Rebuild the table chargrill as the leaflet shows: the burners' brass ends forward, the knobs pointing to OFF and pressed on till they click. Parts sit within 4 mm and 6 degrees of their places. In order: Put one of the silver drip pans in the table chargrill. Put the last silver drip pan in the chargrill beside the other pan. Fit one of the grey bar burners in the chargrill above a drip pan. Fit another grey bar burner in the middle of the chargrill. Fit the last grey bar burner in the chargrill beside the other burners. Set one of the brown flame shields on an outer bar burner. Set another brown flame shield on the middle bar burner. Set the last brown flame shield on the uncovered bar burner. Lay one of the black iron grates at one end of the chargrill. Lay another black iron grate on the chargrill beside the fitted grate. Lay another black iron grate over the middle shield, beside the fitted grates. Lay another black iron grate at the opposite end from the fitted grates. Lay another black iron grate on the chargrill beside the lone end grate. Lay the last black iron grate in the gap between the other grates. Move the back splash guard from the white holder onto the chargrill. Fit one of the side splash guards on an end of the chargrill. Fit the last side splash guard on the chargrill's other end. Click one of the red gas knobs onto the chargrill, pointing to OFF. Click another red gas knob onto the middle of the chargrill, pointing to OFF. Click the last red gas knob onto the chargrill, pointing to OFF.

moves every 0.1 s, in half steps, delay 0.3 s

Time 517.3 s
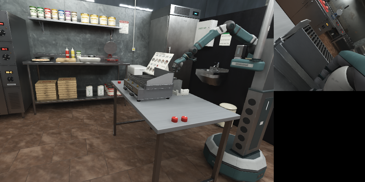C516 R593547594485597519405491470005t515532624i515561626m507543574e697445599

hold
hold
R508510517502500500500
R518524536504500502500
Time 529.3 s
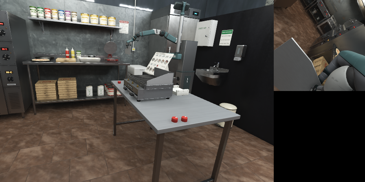C516 R465503825483596524406491468000t515539624i517551625m507545563e588445825

R500496500 B534502556
B536502561
B539502563
R502496500 B542503567
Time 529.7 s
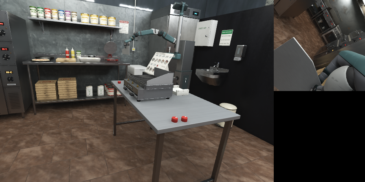C516 R459503807480596521411491456000t515539624i517551625m507545563e581444824

B544503572
B545503574
B548504577
B549504580
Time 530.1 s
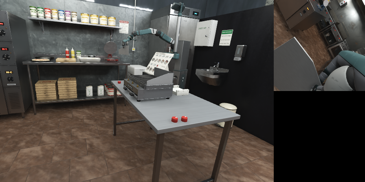C516 R454503780476596517421491439000t515539624i517551625m507545563e570445820

B550504580
R502496498 B551504582
B552504584
B552504584
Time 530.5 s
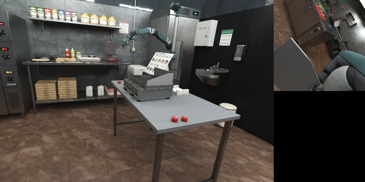C516 R455503746473596511437491423000t515539624i517551625m507545563e559445813

B553505585
B553505586
B552505583
B551504582
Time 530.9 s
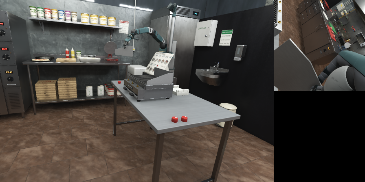C516 R465503712471596504459491409000t515539624i517551625m507545563e549445802

B551504581
B550504580
B548504578
B546504575
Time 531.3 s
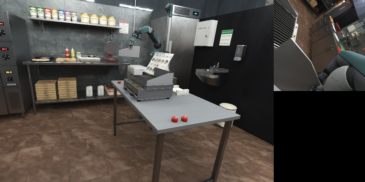C516 R484503680471596496483491402000t515539624i517551625m507545563e542445789

R502496502 B545504572
B543504568
B540503563
B537503559
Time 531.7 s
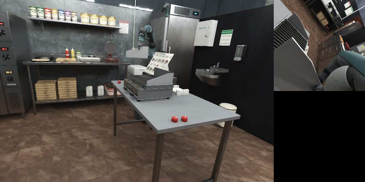C516 R508503657473596489507491401000t515539624i517551625m507545563e538445776

R500496502 B535503556
B532503551
B529502544
B525502537
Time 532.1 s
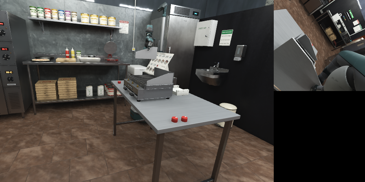C516 R532503641476596484527491404000t515539624i517551625m507545563e537445765

R500496504 B522502532
B519502528
R500496502 B515501521
B512501516
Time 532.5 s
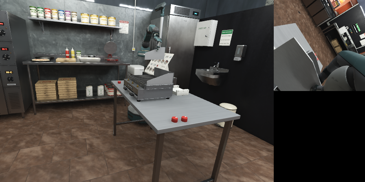C516 R551503633478596481541491409000t515539624i517551625m507545563e539445756

R498496502 B508501512
B504501507
hold
hold
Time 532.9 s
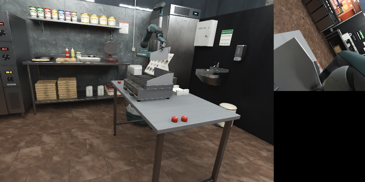C516 R561503630480596479548491413000t515539624i517551625m507545563e539444752

hold
hold
hold
hold
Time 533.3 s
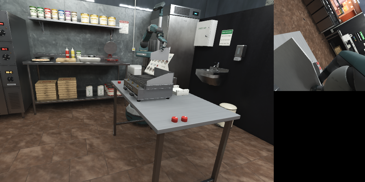C516 R562503630480596479548491413000t515539624i517551625m507545563e539445751

hold
hold
hold
R479496508500502500500 B500500500
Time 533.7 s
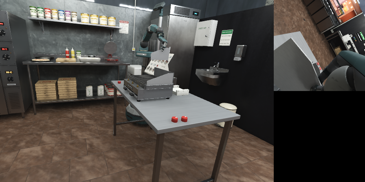C516 R562503630480596479549491413000t515539624i517551625m507545563e539445751

R456496515500506500500
R433496521498510498500
R417496527498512498500
R408498532498514500500
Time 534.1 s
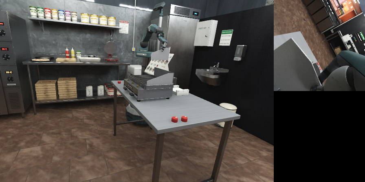C516 R561503630479596479548491413000t515539624i517551625m507545563e539443751

R405498538498514500500
R407498544500514500500
R408502546500516500500
R413520539498514500500
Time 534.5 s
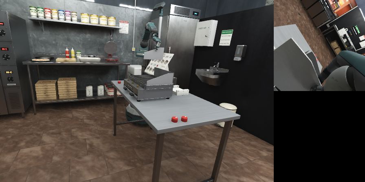C516 R545503635479595479540489409000t515539624i517551625m507545563e532434757

R423542524498514500500
R449564492
R475582467502504500500
R491588455
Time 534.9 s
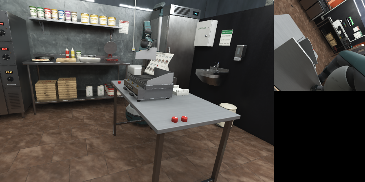C516 R526505644477595480530488406000t515539624i517551625m507545563e525426763

R495586453
R498578462
R499570472
R502554484
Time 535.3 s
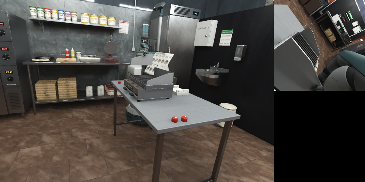C516 R519522639477596482526488404000t515539624i517551625m507545563e523436755

R500536496
R502516500
hold
hold
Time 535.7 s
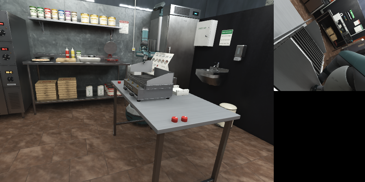C516 R518538633477596482526488404000t515539624i517551625m507545563e522449747

R500496502
hold
R499504506498498502500
R499512510498496504500
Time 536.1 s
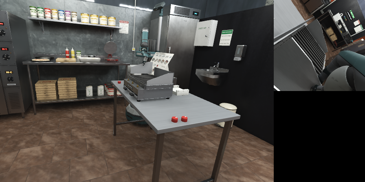C516 R518541632477595481526488404000t515539624i517551625m507545563e522451747

R499516508
R500512502500498502500
R501506494
R503500490
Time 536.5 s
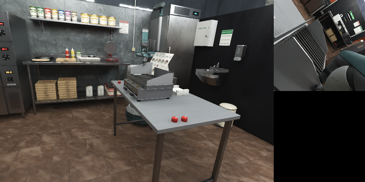C516 R518542633475595480528487405000t515539624i517551625m507545563e522450747

R505500492t505521491i504482492
R505504494
R502506498
R502506500
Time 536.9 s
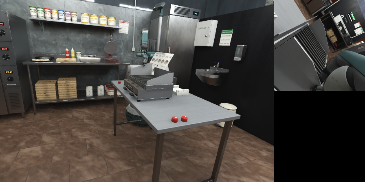C516 R518544632475595480529488405000t515539624i517551625m507545563e523453746

R504504502
R506502505500498500500
R503506506
R497510506500500500500
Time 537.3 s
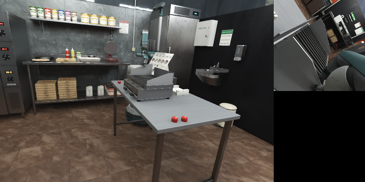C516 R519546632475595480529488405000t515539624i517551625m507545563e523455745

hold
R498500502
hold
hold
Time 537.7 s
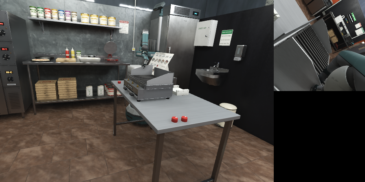C516 R520548632475595480529488405000t515539623i517551625m507545563e523455745

R496506502
R494514503
R494516503500502500500
R494512501
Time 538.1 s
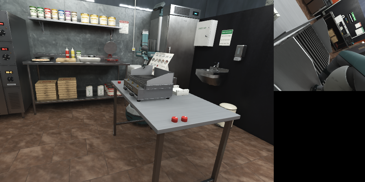C516 R519549632475595480529488405000t515539623i517551625m507545563e523455745

R496512502
R498512502
R500506500
hold
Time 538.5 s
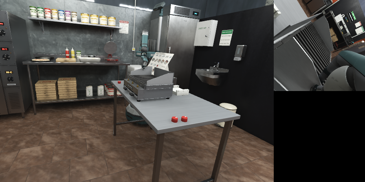C516 R518553633475595480529488405000t515539623i517551625m507545563e522457744

hold
R498502502t502510496i502490496
Rt501500500i500499500
Rt500498500i500502500
R500502500t500496500i499504500
R500502500t500494500i499509499m500499503
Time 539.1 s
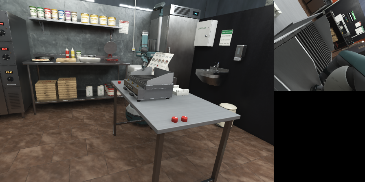C516 R518554633475595480529488405000t515539623i517551625m507545563e522459743

Rt500493500i498512499m500500506
Rt500497501i499509499m500500506
Rt501500501i500503500m500500503
Rt500502500m500500502
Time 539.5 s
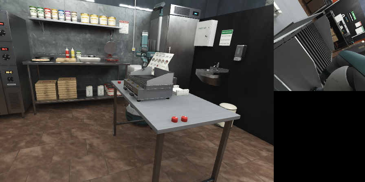C516 R518554633475595480529488405000t515535624i516554626m507544564e522459743

Rt500501500i500498500m500500502
hold
Rm499500502
Rm499500502
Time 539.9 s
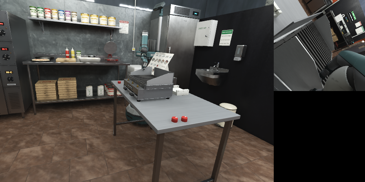C516 R518554633475595480529488405005t515533624i516562625m507544570e522459743

R500488500m500500502
R500468500m500500502
R500448500
R500436502
R512432501500502498500t500499500i500502500
R532434499499504492500
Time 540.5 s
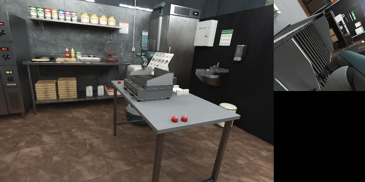C516 R518551633475595480529488405005t515532624i516561625m506544573e522457744

R556450500500506484500t500496500i499505500
R576472500500510478500
R591488500501510476500t501494500i500506500
R597492498499510474500i500504500
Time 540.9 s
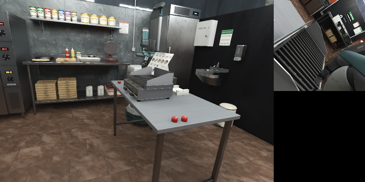C516 R521537633477595480527486405006t515532624i516562625m506544574e524448748

R597492498501512474500t500494500i500506500
R599492501501512472500
R597492500501510474500t500494500i500506500
R597492500503510474500
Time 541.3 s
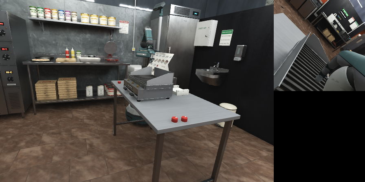C516 R540533633493598481517482403014t515526624i515567625m506544574e530447749

R593494500505510474500t500494500i500505500
R582494501504510478500t500496500
R566494501502508482500t500496500i500503500
R548496501502506486500
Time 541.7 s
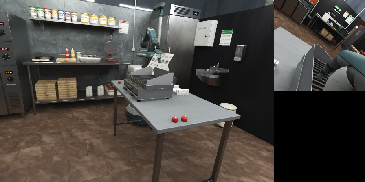C516 R561531633511598482505482402023t515520624i515574625m506544574e538448749

R530498501501502492500
hold
R504498500
hold
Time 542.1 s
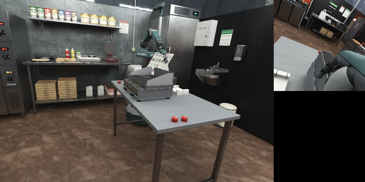C516 R576530633523596484497484401030t515516624i515578625m506544574e543450749

hold
hold
hold
B498500497
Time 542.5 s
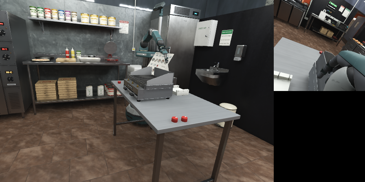C516 R578530633524596484497484401030t515515624i515578625m506544574e544451749

B495500492
B491500486
B486500480
R498500502 B482500474
B479501468
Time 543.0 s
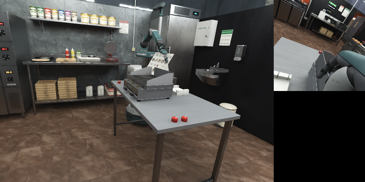C516 R576530633524596484496484401030t515515624i515578625m506544574e543451749

B476501463
B472501459
R500498500 B468501454
R500498500500502500500 B465502448
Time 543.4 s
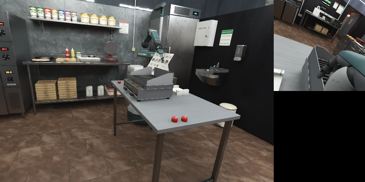C516 R566530635523596482488484402030t515515624i515578625m506544574e542451754

B462502443
R498500502 B460502440
B457502436
B454503431
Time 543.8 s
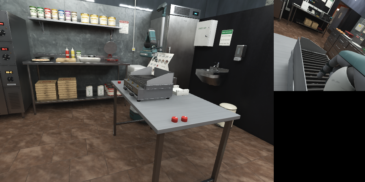C516 R549530641520596479474484405030t515515624i515578625m506544574e542451762

B452503427
R498500500 B450504425
R498500500500500500500 B448504422
B446504420
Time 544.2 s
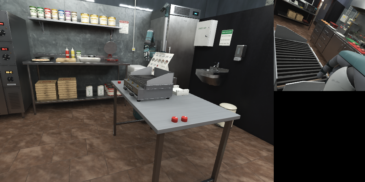C516 R526530653516596475456485412030t515515624i515578625m506544574e543451773

B446504419
B445505417
B444505415
B444505417
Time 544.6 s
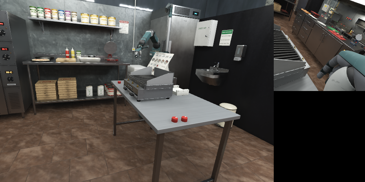C516 R502530674509596472436484424030t515515624i515578625m506544574e547451786

B443505415
B443505416
B443505416
B444505417
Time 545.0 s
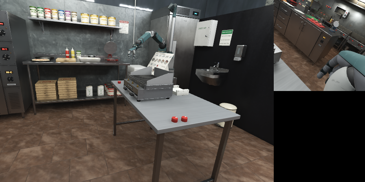C516 R482530702502596471419485443030t515515624i515578625m506544574e554451799

B446505419
B447505421
B448505423
B449504426
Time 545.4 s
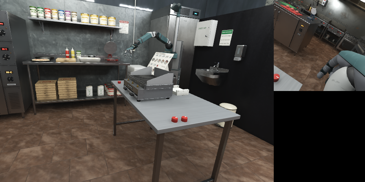C516 R471530734494596471407484466030t515515624i515578625m506544574e565451809

B452504430
B454504433
B457503437
R500500500 B460503443
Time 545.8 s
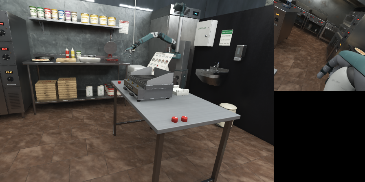C516 R468530766488596474402484489030t515515624i515578625m506544574e577451816

R500500498 B462503446
B465502451
R500500500 B468502456
B471502461
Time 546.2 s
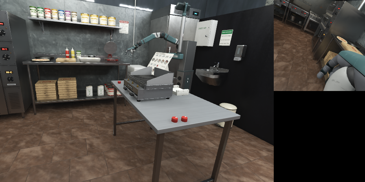C516 R471530792483596477402484509030t515515624i515578625m506544574e588451820

B475501466
R500500500 B479501474
B482501478
R500500500 B486501482
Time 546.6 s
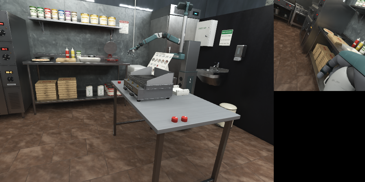C516 R477530812479596479404484524030t515515624i515578625m506544574e597451821

R500500498 B490501487
B494501491
hold
hold
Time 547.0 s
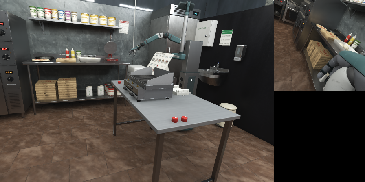C516 R481530820478596481406484531030t515515624i515578625m506544574e602451820

hold
hold
hold
hold
